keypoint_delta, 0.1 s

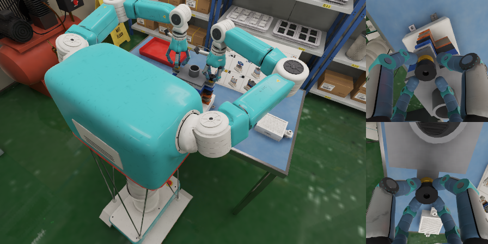R 171 608 733, -1 100 0, 92 0 40, 25, tips 0 -20 123, 19 0 122, 0 18 122, -19 0 122. L 14 604 816, 0 100 -1, 12 1 99, 39, tips 0 26 123, 26 0 123, 0 -26 123, -26 0 123. Base. Camera 836, 5 79 61, 100 -6 0

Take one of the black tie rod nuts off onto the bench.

R500500500523499493476499505t500512494i484500492m500486493r514500493 L500500499531499493468500509m500500499r500500500 B500500500
